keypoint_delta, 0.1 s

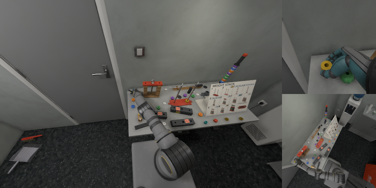R -101 773 710, -56 78 29, 46 0 89, 32, tips 12 16 105, 17 61 106, 3 61 105. Base. Camera 790, 0 75 66, 100 0 0

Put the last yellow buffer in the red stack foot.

R500500500504501507496501492t500504500i500494500m500495500
